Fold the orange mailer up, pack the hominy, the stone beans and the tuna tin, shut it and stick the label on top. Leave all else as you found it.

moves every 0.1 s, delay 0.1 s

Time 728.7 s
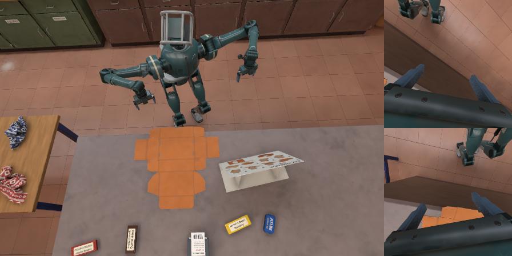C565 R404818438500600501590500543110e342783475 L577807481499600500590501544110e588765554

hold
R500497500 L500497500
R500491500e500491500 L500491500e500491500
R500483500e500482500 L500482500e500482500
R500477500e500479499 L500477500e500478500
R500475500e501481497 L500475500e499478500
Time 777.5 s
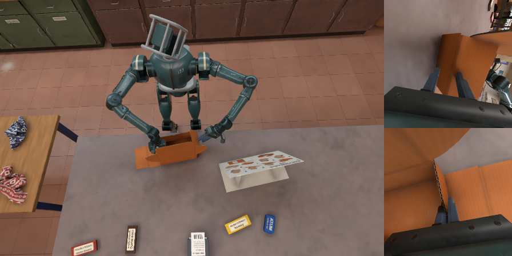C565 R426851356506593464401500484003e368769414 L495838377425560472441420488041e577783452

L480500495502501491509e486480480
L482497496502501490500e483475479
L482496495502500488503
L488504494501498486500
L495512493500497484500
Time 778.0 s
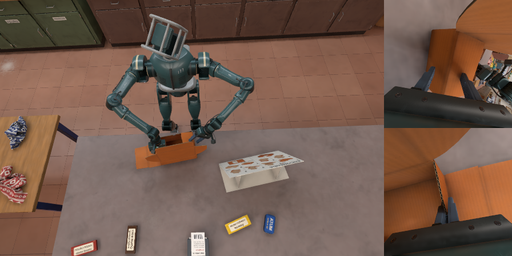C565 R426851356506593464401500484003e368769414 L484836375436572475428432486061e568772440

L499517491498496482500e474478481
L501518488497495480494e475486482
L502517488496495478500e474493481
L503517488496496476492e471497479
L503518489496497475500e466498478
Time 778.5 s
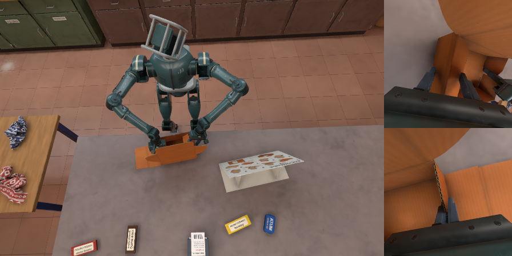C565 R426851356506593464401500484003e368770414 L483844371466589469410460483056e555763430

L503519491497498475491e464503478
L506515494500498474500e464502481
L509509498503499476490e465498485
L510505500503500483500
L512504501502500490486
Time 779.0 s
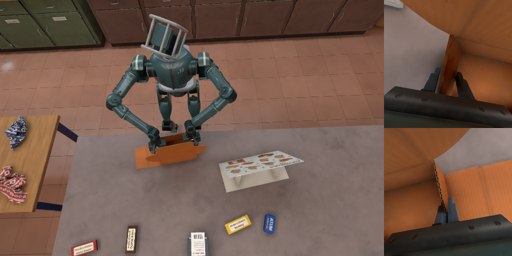C565 R426851356506593464401500484003e368769414 L485851368510594467402504481035e536762419

L511503500501499497500
L507503500500500503490
L506502499500500506490
L506502499500500505490
L506501499499500503492
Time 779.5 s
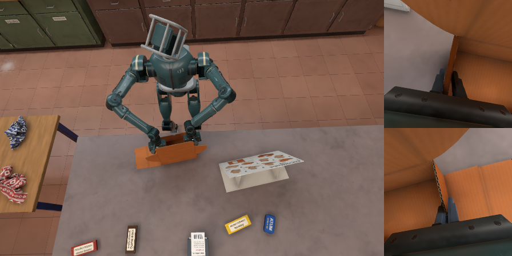C565 R426851356506593464401500484003e368769414 L488852369512594468402506481016e538763419

L505501498500500500493
L505501498500500499494
L505502498500500498495
L504502499500500498495
hold
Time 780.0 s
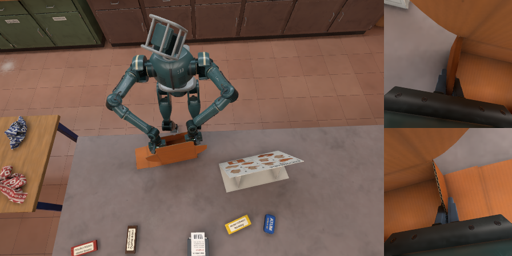C565 R427851356506593465401501484003e368769414 L488852369508594467402502481009e540763420

hold
hold
hold
L503510498500500500508
L501517498500500501500e503514498
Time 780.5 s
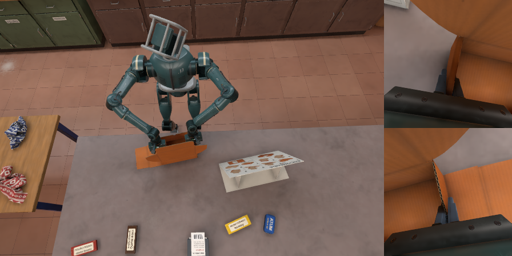C565 R427851356506593465401501484003e368769414 L488852369508594467402502481009e540763420

L501523498500500501500e503521497
L501526498500500501508e502520497
L502524497
hold
hold
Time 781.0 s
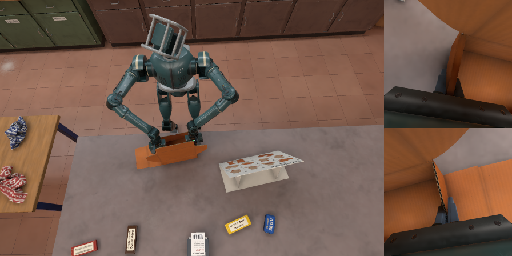C565 R427851356506593464401500484003e369770414 L488854370506595470402500480010e542768420

L502522495496501499510
L502521495496501499505
L503521495
hold
hold
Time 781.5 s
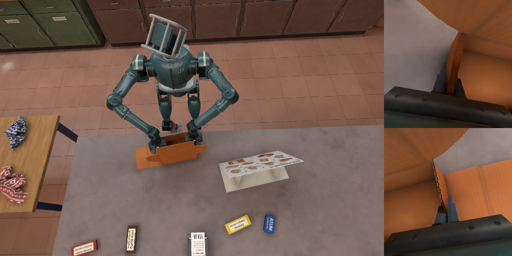C565 R427851356506593464401500484003e369770414 L487854370505596471402499481015e542768420

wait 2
R498514499496501499517 L502516496495500498485
R498509499 L501512498
R500488499
R501462499496500500500 L500512498
R500445498
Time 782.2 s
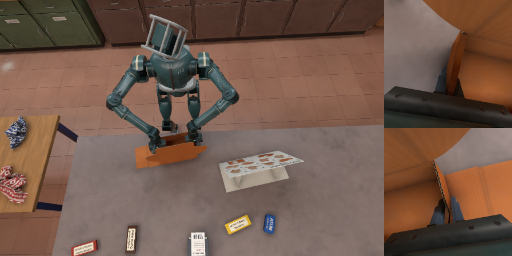C565 R427850357506593465401500485020e368769414 L488854370505596471402500481009e542768420

R495448500e490472512
R478462496501500499500
R461477490503499498534
R450497486503499497500
R446515487503498497500
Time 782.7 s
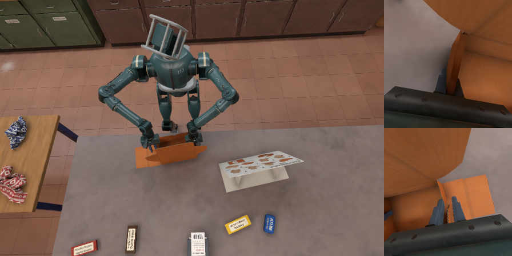C565 R415826355509593464401503484020e355760423 L488854370505596471402500481009e542768420

R447528488504498497500 L500512498494499499500
R452536489504499497500
R462546492504499498500
R474550494503498498500e496525499
R487538497e500515498
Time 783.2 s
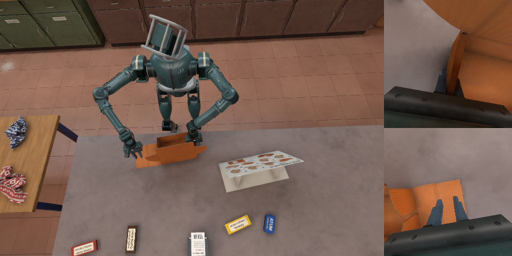C565 R391841350514594470402509481030e346771427 L488854370506596471402500481009e542768420

R496522499
R500512499
R500509499
R500506499
hold
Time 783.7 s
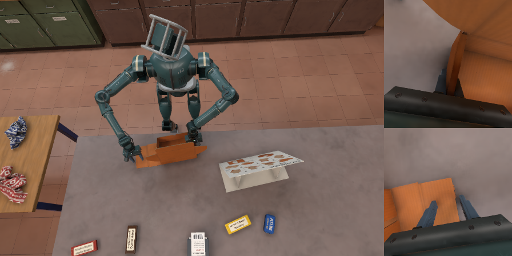C565 R388853349516594471402510480054e346776426 L487854370506595471402500481009e542768420

hold
R506505506501500499500
R511504511
R512504511
R510503506
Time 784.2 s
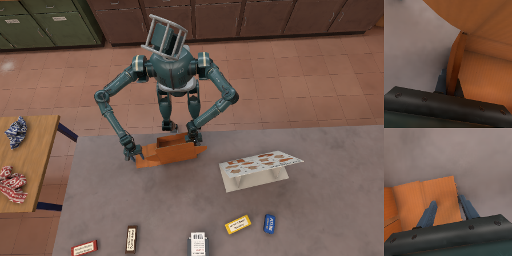C565 R390853351515594470402509480055e345775426 L487854370506596471402500481009e542768420

R510495504
R511486504
R518474503
R521471504501500498507
R506491501
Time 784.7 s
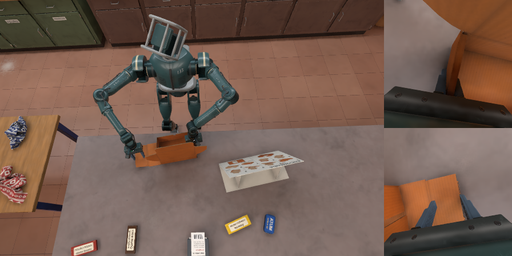C565 R391847352514595471402508481058e345772427 L487854370505596471402500482009e542768420

R487517499502499497500
R483530498
R491529498
R505518500
R515505501
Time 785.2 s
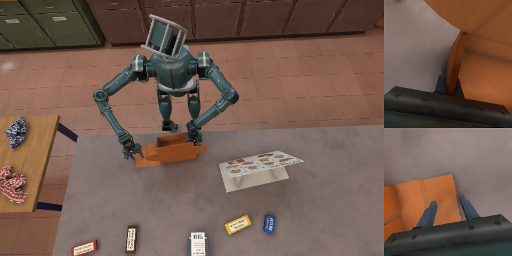C565 R388853352516595472402510481055e344776427 L487854370505596471402500482009e542768420

R515495501500501500500 L501512498
R512485500500502499500e503488499
R516476501
R520473503501500498487
R524475504
